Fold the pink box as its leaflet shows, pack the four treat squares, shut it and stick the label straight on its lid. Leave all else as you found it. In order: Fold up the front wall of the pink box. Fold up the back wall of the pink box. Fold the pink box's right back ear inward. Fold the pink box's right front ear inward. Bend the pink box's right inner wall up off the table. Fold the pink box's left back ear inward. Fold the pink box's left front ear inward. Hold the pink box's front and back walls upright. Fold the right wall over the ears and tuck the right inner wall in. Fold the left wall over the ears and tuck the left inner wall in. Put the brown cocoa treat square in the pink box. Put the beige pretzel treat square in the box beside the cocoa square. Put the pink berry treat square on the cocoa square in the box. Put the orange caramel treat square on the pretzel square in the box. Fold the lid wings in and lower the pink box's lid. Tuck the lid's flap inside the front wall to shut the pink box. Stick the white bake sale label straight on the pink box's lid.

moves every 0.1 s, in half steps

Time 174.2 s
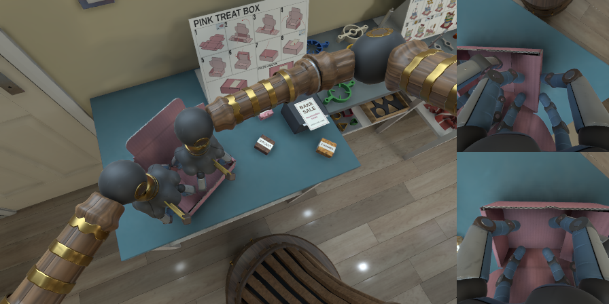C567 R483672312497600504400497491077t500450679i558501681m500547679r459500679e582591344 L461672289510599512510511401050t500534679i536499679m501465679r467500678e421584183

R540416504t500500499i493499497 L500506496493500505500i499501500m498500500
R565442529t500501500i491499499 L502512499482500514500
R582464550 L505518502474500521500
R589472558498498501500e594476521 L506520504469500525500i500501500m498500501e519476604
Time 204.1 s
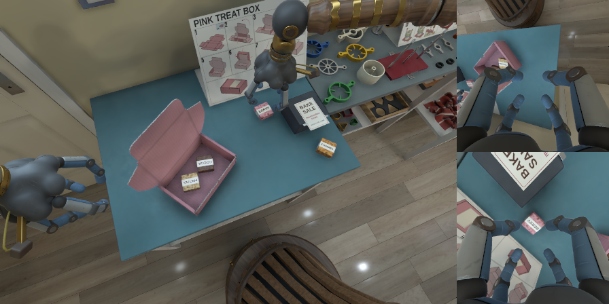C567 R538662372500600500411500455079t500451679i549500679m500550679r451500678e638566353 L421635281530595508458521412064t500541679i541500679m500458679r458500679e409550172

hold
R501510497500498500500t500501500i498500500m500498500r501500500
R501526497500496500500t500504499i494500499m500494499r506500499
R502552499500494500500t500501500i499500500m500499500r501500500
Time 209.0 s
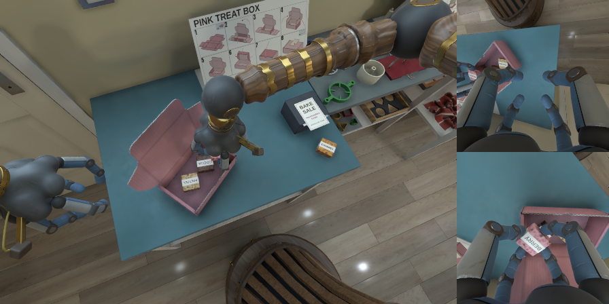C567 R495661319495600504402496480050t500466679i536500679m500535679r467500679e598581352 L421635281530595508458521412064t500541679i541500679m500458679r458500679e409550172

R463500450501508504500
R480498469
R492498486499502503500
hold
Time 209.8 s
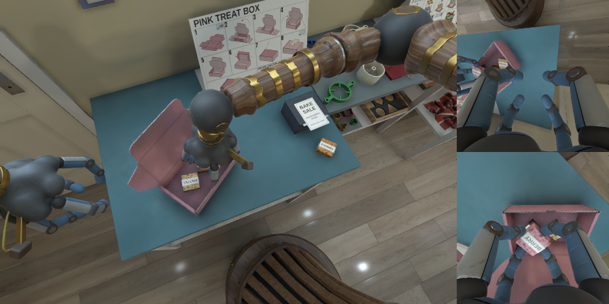C567 R490662314494600504402495483050t500466679i536500679m500535679r466500678e591583350 L421635281530595508458521412064t500541679i541500679m500458679r458500679e409550172

R490520508
R482540514
R476554520
R481554516
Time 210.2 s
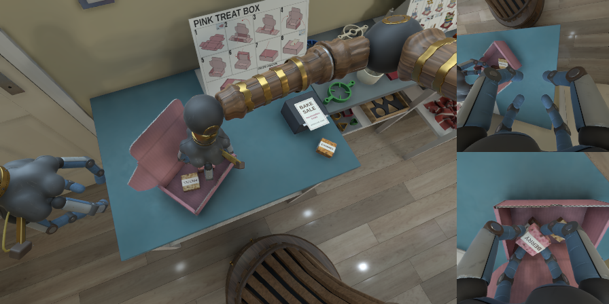C567 R485671317494600504402495483050t500466679i536500679m500535679r466500678e588587348 L421635281530595508458521412064t500541679i541500679m500458679r458500679e409550172

R490546508e485514489
R498534501
R502522499t500506498i491500497m500491497r509499497
R504510499t500502499i497500499m500497499r503500499
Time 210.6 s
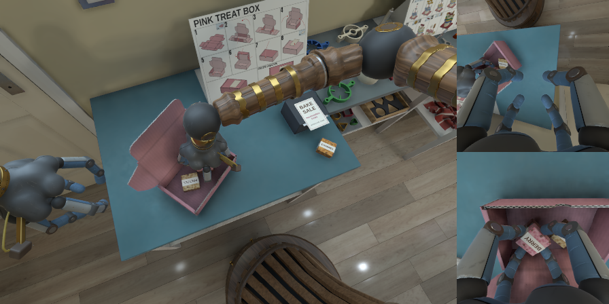C567 R484678318494600504402495483050t500466679i536500679m500536679r466500679e587589346 L421635280530595508458521412064t500541679i541500679m500458679r458500679e409550172

Rt500499500i501500500m500501500r499500500
Rt500498500i502500500m500501500
Rt500498500i502500500m500501499r499500499
Rt500498500i502500500m500502499r498500499
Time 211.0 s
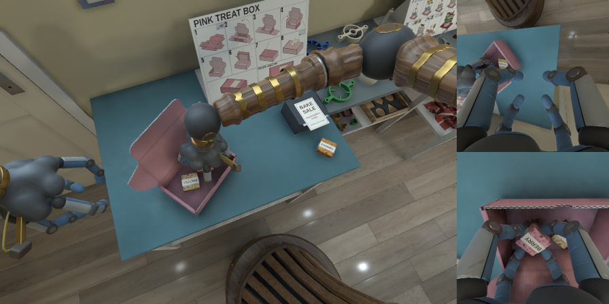C567 R484678318494600504402495483054t500463679i538500679m500538679r464500679e587590346 L421635281530595508458521412064t500541679i541500679m500458679r458500679e409550172

Rt500496500i504500500m500504500r495500500
Rt500496500
Ri501500500m500501500
hold
hold
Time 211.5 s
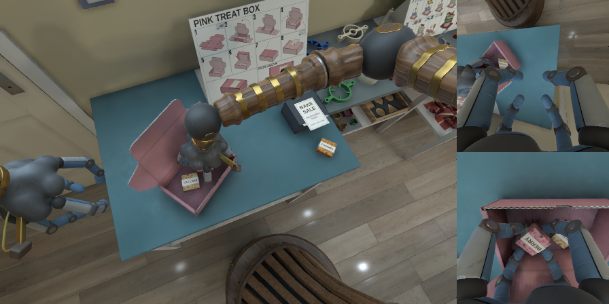C567 R485678318494600504402495483061t500459679i541500679m500541679r460500679e587590346 L421635280530595508458521412064t500541679i541500679m500458679r458500679e409550172

R504486499
R507470497
R513446490
R526430484
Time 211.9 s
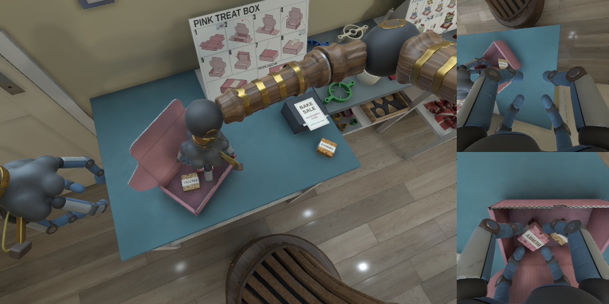C567 R486672317494600504402495483061t500459679i540500679m500540679r459500679e588588347 L421635281530595508458521412064t500541679i541500679m500458679r458500679e409550172

R550432479500502500500e531474518
R576448479499508498500t500497500i503500500m500503500r497500500e551482517
R596472493499514498500t500492500i509500500m500508500r492500500e575496510
R604490509497518497500t500487500i514500500m500514500r487500500e594504504
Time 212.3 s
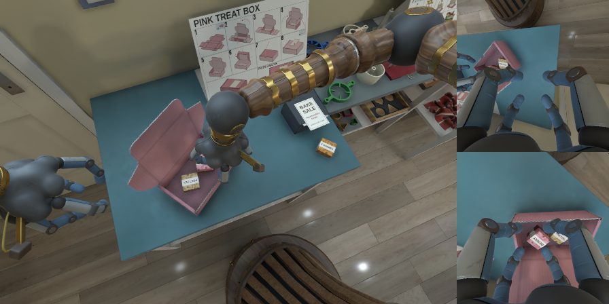C567 R500661314494600505401494489068t500456679i544500679m500543679r457500679e601584351 L421635280530595508458521412064t500541679i541500679m500458679r458500679e409550172

R607500516497520497500t500484500i517500500m500517500r483500500e600504498
R607502516497520497500t500483500i517500500m500518500r482500500
R607502516497520497500t500483500i518500500m500518500r482500500
R607500516499520496500r487500500
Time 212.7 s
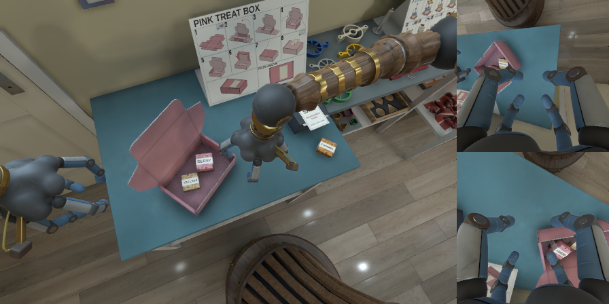C567 R523661317495600503400495504110t500434679i564500679m500564679r436500679e625585349 L421635281530595508458521412064t500541679i541500679m500458679r458500679e409550172

R606500514499522496500
R606502514499520496500e604486475
R605502515497520497500t500499500e604480470
R605500515497520497500
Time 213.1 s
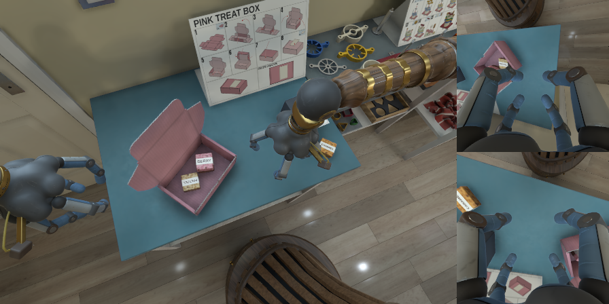C567 R546661320497600503402496519122t500429679i571500679m500571679r429500679e650582342 L421635281530595508458521412064t500541679i541500679m500458679r458500679e409550172

R605500517499520496500
R605500515499520498500
R605500515497522499500
R605500515497520497500
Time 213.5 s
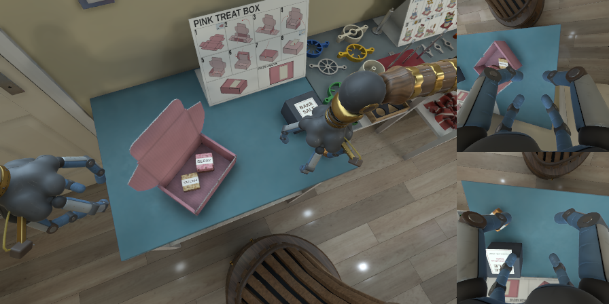C567 R569662324498600502406497535123t500429679i571500679m500571679r429500679e674577329 L421635281530595508458521412064t500541679i541500679m500458679r458500679e409550172

R598500514499518496500
R584500512499518498500e562448461
R561500508499512498500e537434490
R538498504499506498500e517454500
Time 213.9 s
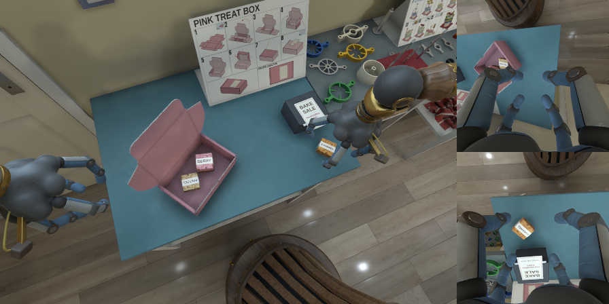C567 R587662327499600501411499546123t500428679i571500679m500571679r429500679e689566320 L421635281530595508458521412064t500541679i541500679m500458679r458500679e409550172

R518498502499504498500e504484500
Re497498503
hold
hold
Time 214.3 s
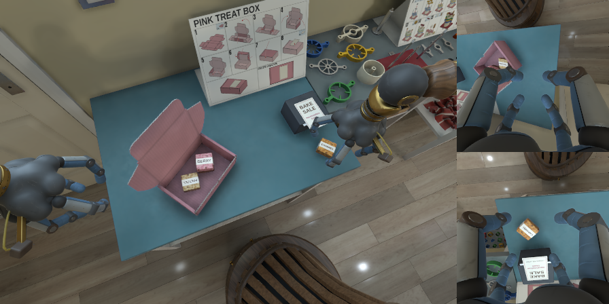C567 R590662327500600500412500547123t500428679i571500679m500571679r429500679e690563319 L421635281530595508458521412064t500541679i541500679m500458679r458500679e409550172

R499510496t500501500i499500500m500499500r501500500
R499528496m501500500
R499554498
R499572498
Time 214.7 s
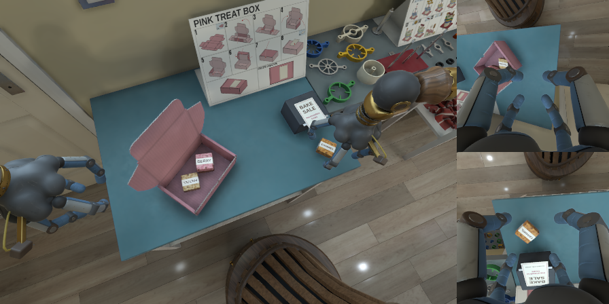C567 R589668327500600500412500547122t500429679i571500679m500571679r429500679e689567319 L421635281530595508458521412064t500541679i541500679m500458679r458500679e409550172

R499574498
R499564498
R501548497
R500530496
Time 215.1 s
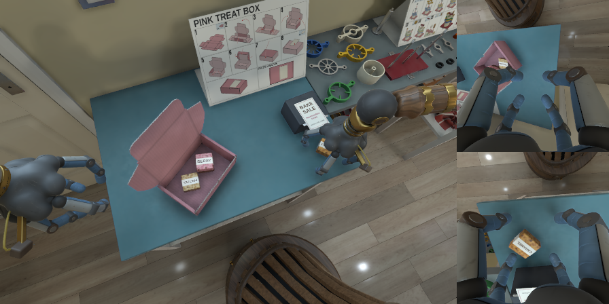C567 R589683327500600500412500547122t500429679i571500679m500571679r429500679e686576317 L421635281530595508458521412064t500541679i541500679m500458679r458500679e409550172

R501514497
hold
hold
Rt500503500i497500500m500497500r503500500
Rt500508500i492500500m500492500r508500500
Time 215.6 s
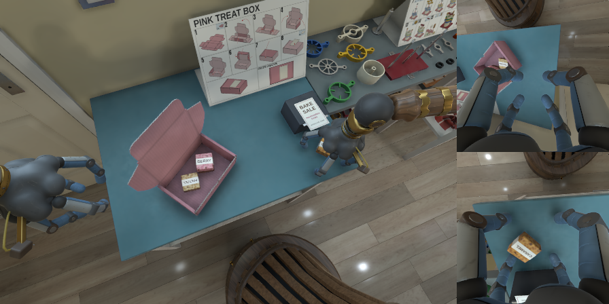C567 R589685327500600500412500547121t500430679i570500679m500570679r430500679e686577317 L421635281530595508458521412064t500541679i541500679m500458679r458500679e409550172

Rt500512500i488500500m500488500r512500500
Rt500503500i495500500m500495500r505500500
Rt500506499i490500499m500490499r510500499
Rt500510498i486500497m500486498r514500497
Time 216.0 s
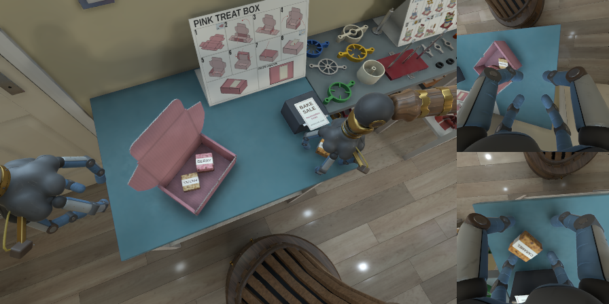C567 R589685327500600500412500547102t500439679i561500679m500560679r440500679e686577317 L421635281530595508458521412064t500541679i541500679m500458679r458500679e409550172

hold
Rt500499501i503500501m500503501r497500501
hold
Rt500495501
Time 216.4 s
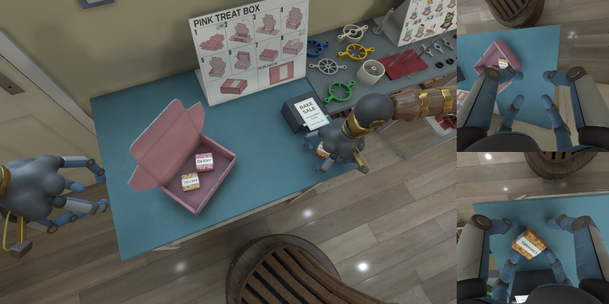C567 R589685327500600500412500547092t500444679i555500678m500555678r445500678e686577317 L421635281530595508458521412064t500541679i541500679m500458679r458500679e409550172

hold
hold
Rt500503500i498500500m500497500r503500500
Rt500509500i492500500m500491500r509500500
Rt500502500i499500500m500499500r502500500
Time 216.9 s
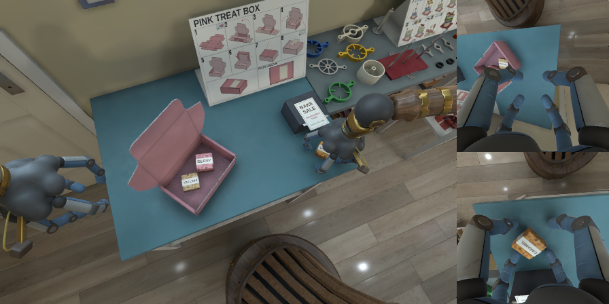C567 R589685327500600500412500547085t500448679i553500679m500553679r447500679e686577317 L421635281530595508458521412064t500541679i541500679m500458679r458500679e409550172

Rt500504499i493500499m500494499r507500499
Rt500507498i488500497m500489497r511500497
Rt500510498i486500497m500486497r513500497
Ri490500498r510500498
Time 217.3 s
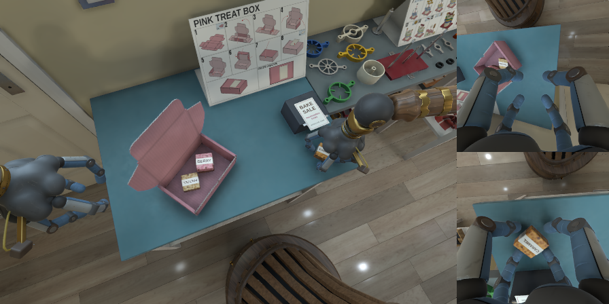C567 R589685327500600500412500547067t500455677i542500676m500542676r458500676e686577317 L421635281530595508458521412064t500541679i541500679m500458679r458500679e409550172

Rt500499501i502500502m500502502r498500502
Rt500498501i503500502m500503502r497500502
Rt500502500i498500500m500497500r502500500
Rt500502501i500500501m500500501r500500501
Rt500502501i498500501m500498501r503500501
Rt500502501i498500501m500498501r502500501
Rt500504500i496500500m500496500r504500500
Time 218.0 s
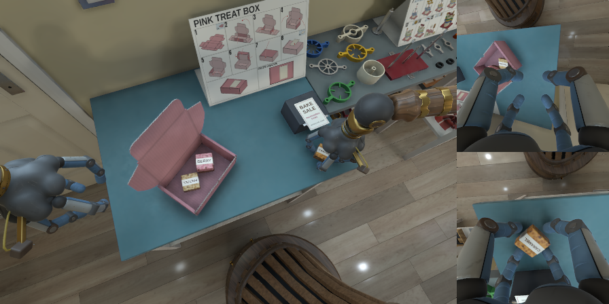C567 R589685327500600500412500547064t500457679i541500678m500541679r459500679e686577317 L421635281530595508458521412064t500541679i541500679m500458679r458500679e409550172

Rt500505500i496500500m500496500r505500500
Rt500504500i496500500m500496500
Rt500504500i496500500m500496500r505500500
Rt500504500i496500500m500496500r505500500
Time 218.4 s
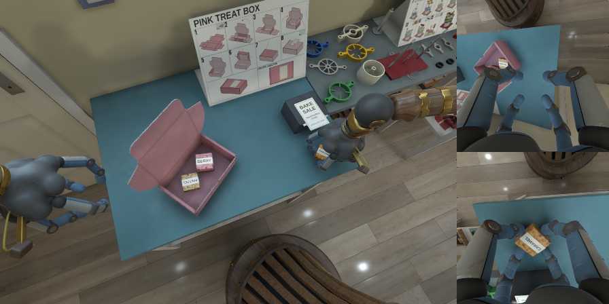C567 R589685327500600500412500547053t500464679i537500679m500536679r464500679e686577317 L421635281530595508458521412064t500541679i541500679m500458679r458500679e409550172

Rt500504500i501500500m499500500r500499500
Rt500501500i498500499m500498499r503500499
Rt500503498i493500497m500493497r507500497
Rt500506497i489500496m500488496r512500495
Rt500507497i488500496m500488496r513500495
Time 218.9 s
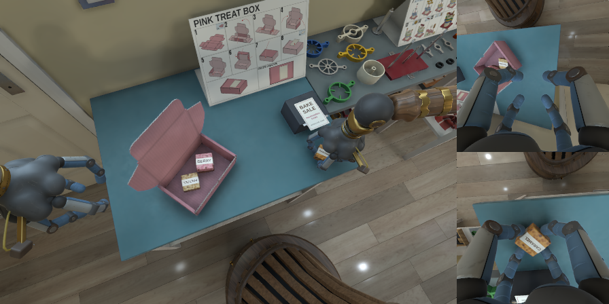C567 R589685327500600500412500547051t500465678i536500678m500535678r465500679e686577317 L421635281530595508458521412064t500541679i541500679m500458679r458500679e409550172

hold
Rt500507497
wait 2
R501486497
R501468497
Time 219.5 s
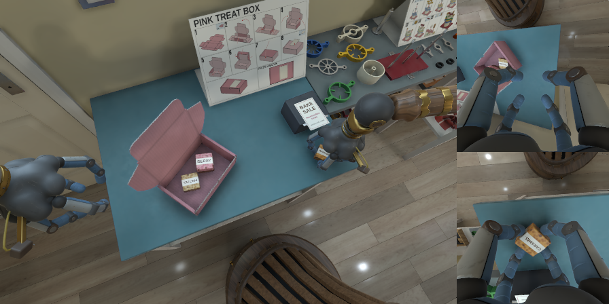C567 R589684327500600500412500547050t500465678i535500678m501535679r466500679e686576317 L421635281530595508458521412064t500541679i541500679m500458679r458500679e409550172

R499440498
R497418497
R477412492500496500500
R454418486500492500500
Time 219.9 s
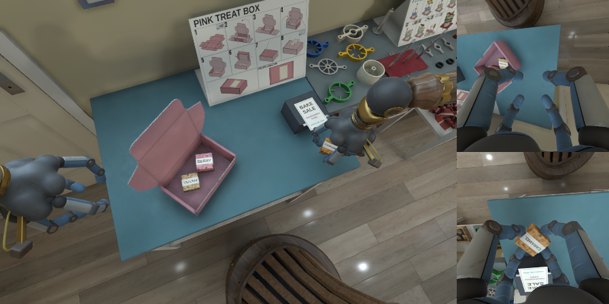C567 R587668327500600501411499546050t500465678i535500678m501535679r466500679e687569320 L421635281530595508458521412064t500541679i541500679m500458679r458500679e409550172

R425446478500486500500
R405476470500484500500
R395494468503482501500
R395498468503482501500e387536568
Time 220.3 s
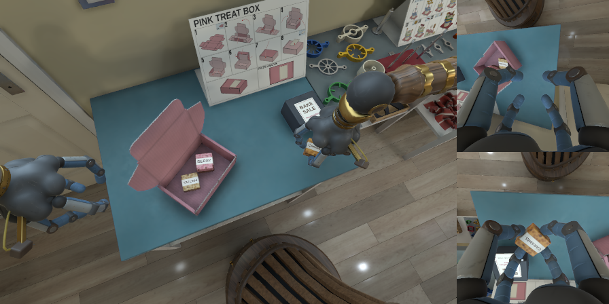C567 R568661322499600501407499536050t500465678i535500678m501535679r466500679e671573333 L421635281530595508458521412064t500541679i541500679m500458679r458500679e409550172

R395500468501482502500e382534561
R395498468501482502500e380534551
R397498467503482503500e381532542
R398500469503482503500e380526534
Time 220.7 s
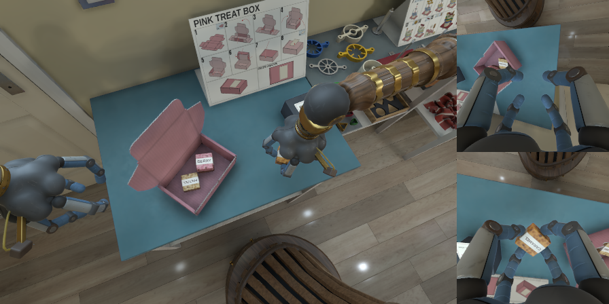C567 R545661315499600502403498523050t500465678i535500678m501535679r466500679e645580345 L421635281530595508458521412064t500541679i541500679m500458679r458500679e409550172

R398500469501482504500
R398498469501482502500
R398498469503482501500
R398498469503482503500
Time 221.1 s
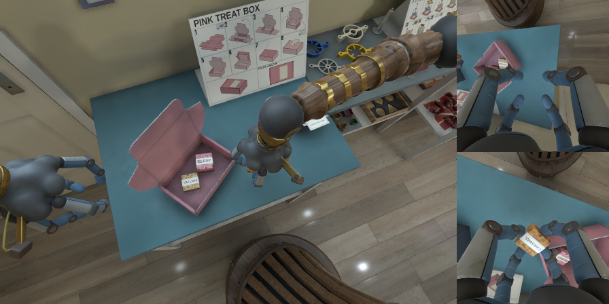C567 R522661309498600503400498509050t500465678i535500678m501535679r466500679e618584350 L421635281530595508458521412064t500541679i541500679m500458679r458500679e409550172

R398500469501482504500e387504503
R399498471501482504500e388498498
R399498471501482504500e392498493
R400498470501482504500e394498486
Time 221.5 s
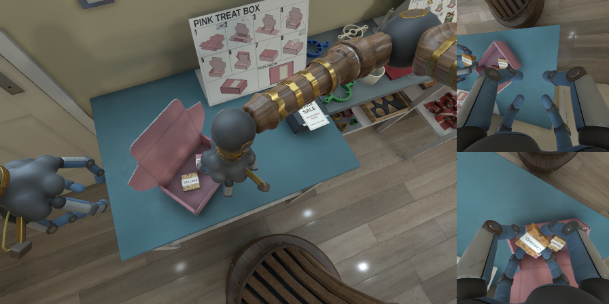C567 R499661303497600504400497495050t500465678i535500678m501535679r466500679e593585350 L421635281530595508458521412064t500541679i541500679m500458679r458500679e409550172

R406498472503482503500e403498482
R416498477503484503500e416494481
R440498485501490504500e441492486
R464498490500494504500
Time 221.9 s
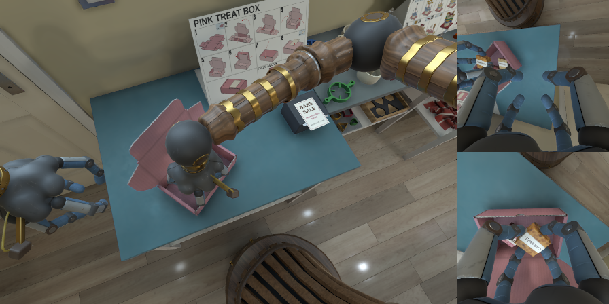C567 R481661297496600505401496484050t500465678i535500678m501535679r466500679e574583346 L420635280530595508458521412064t500541679i541500679m500458679r458500679e409550172

R488498496
R500498500
R503498501501500502500
hold
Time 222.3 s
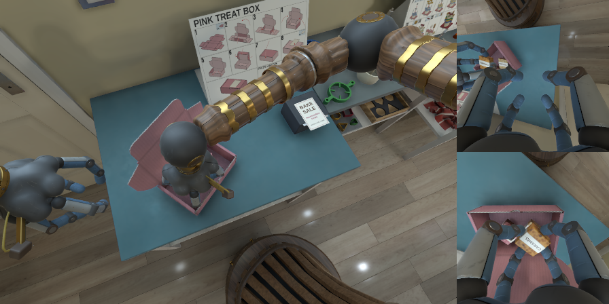C567 R479661297494600504402495483050t500465678i535500678m501535679r466500679e573583345 L421635280530595508458521412064t500541679i541500679m500458679r458500679e409550172

hold
hold
R505500502
hold
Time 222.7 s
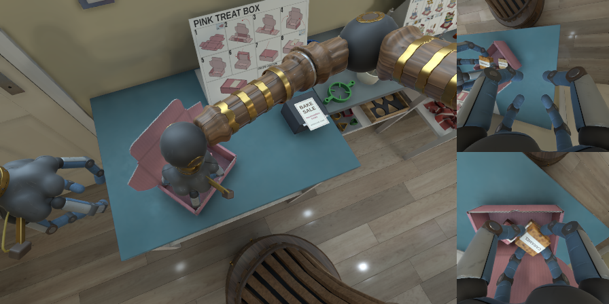C567 R479662297494600505402495483050t500465678i535500678m501535679r466500679e573583346 L420635280530595508458521412064t500541679i541500679m500458679r458500679e409550172

hold
hold
R498508505i489501495m499489495r511501495
R491520510
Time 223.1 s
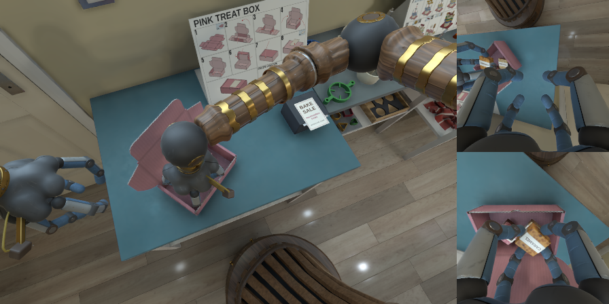C567 R478662298494600505402495483050t500465678i535500678m501535678r466500679e573584345 L421635280530595508458521412064t500541679i541500679m500458679r458500679e409550172

R480540514
R475554518
R482554515
R490544508e489514489
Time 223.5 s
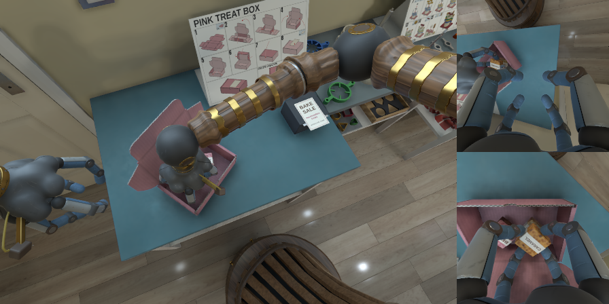C567 R474673301495600504402495483050t500465678i535500678m500535678r466500678e571588342 L420635280530595508458521412064t500541679i541500679m500458679r458500679e409550172

R499532503
R503520501t500505498i492501497m500491497r509501497
R504510500t500502499i497500499m500497499r503500499
Rt500499500i501500500m500501500r499500500
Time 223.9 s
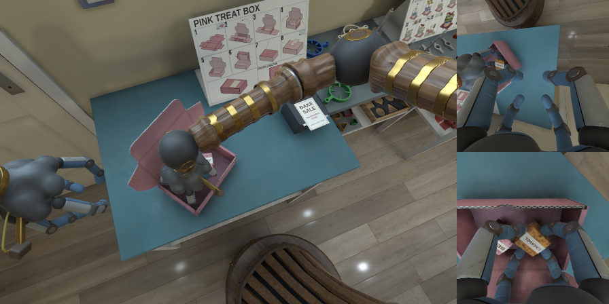C567 R473678302494600504402495483051t500465678i535500678m500535678r465500679e571589341 L421635280530595508458521412064t500541679i541500679m500458679r458500679e409550172

R502500499t500499500i501500500m500501500r499500500
Rt500498500i502500500m500501500r499500500
Rt500497500i502500500m500502500r498500500
Rt500496500i504500500m500504499r496500499
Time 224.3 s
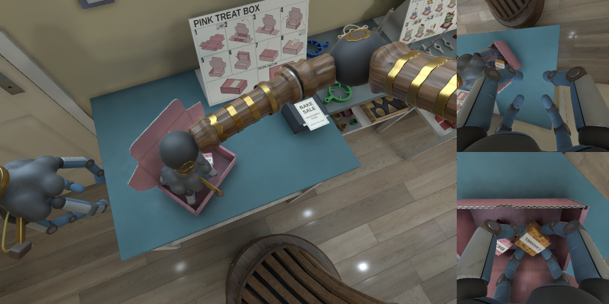C567 R473678302494600505402495483056t500462678i538500678m500538679r463500679e571590341 L420635280530595508458521412064t500541679i541500679m500458679r458500679e409550172

Ri503500500
Rm500503500r496500500
Rt500499501i502500501
R502496499
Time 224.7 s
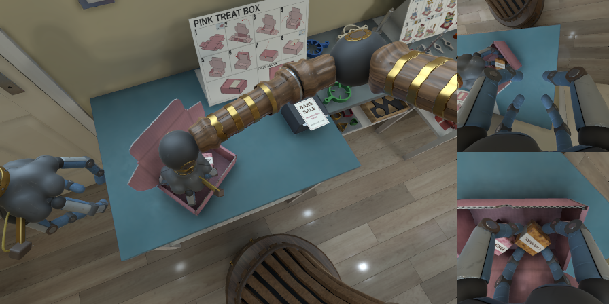C567 R473678302494600505402495483063t500459679i541500679m500541678r459500678e571590341 L421635280530595508458521412064t500541679i541500679m500458679r458500679e409550172

R504486499t500499500
R507472497
R516448492
R527430487e509472518
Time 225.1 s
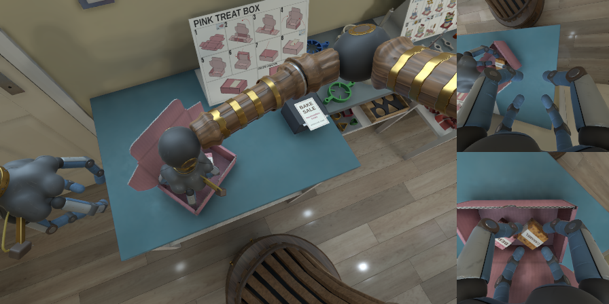C567 R475670300494600505402495483063t500458679i542500679m500541678r458500679e572588343 L420635280530595508458521412064t500541679i541500679m500458679r458500679e409550172

R547432493498496501500m500501500e532470526
R565444507496490501500
R573464540495484504500
R572482571493478505500
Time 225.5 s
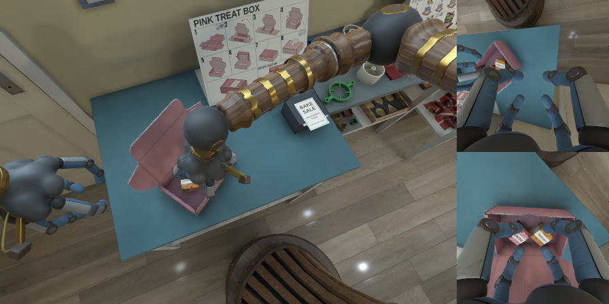C567 R488660305491600502404491474064t500458679i542500679m500542678r458500679e585582349 L421635280530595508458521412064t500541679i541500679m500458679r458500679e409550172

R569492585491476505500e610474528
R566492588494478507500e607470523
R567490584494478507500e604472513
R566490582492478507500e601476506
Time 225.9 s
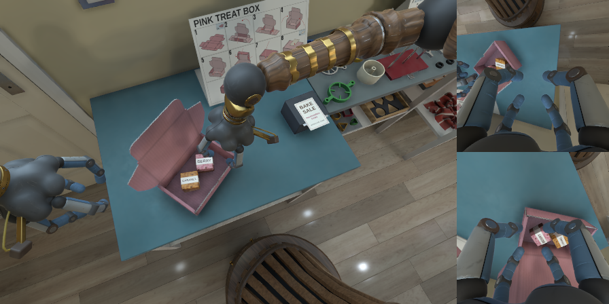C567 R502658323486599494410485458064t500458679i542500679m500542678r458500679e610576354 L421635281530595508458521412064t500541679i541500679m500458679r458500679e409550172

R565490584492478507500e592478501
R565490584494476507500e585478497
R563488585494476507500e573476495
R555486586493478505500e554476496
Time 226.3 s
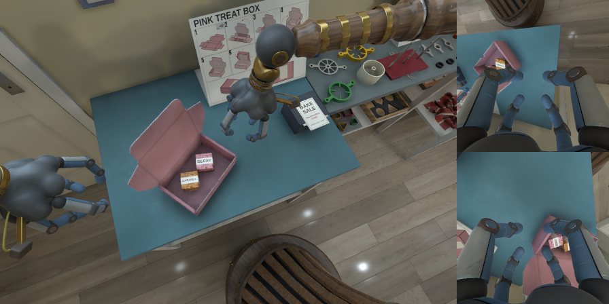C567 R516656342482597486420477444064t500458679i542500679m500542678r458500679e630571353 L421635281530595508458521412064t500541679i541500679m500458679r458500679e409550172

R523474586492478501500
R487464582490480495500
R450456569492484490500
R427454554493488488500e382466527
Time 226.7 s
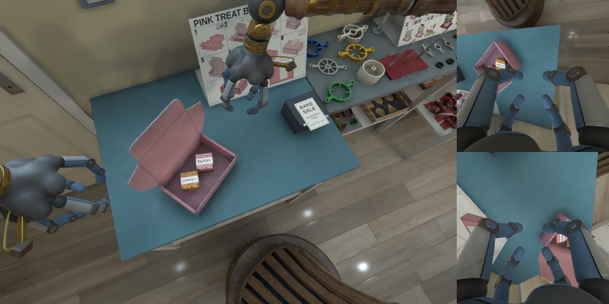C567 R511648359488597477428475436064t500458679i542500679m500542678r458500679e625565356 L421635281530595508458521412064t500541679i541500679m500458679r458500679e409550172

R417452545493490488500e369464521
R419450544496490489500e370464512
R426452542496492489500e370470503
R435458536496494491500e383470496
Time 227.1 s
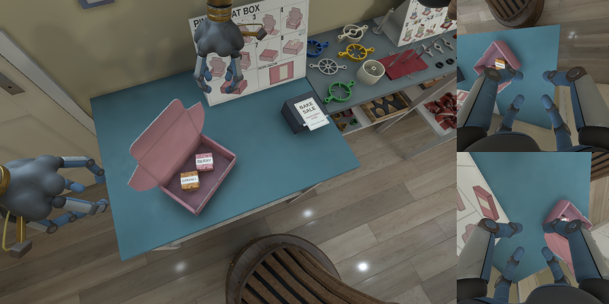C567 R494638369498596471430478432064t500458679i542500679m500542678r458500679e599557359 L421635281530595508458521412064t500541679i541500679m500458679r458500679e409550172

R452472525498494494500
R472482515499496496500
R490492506
hold
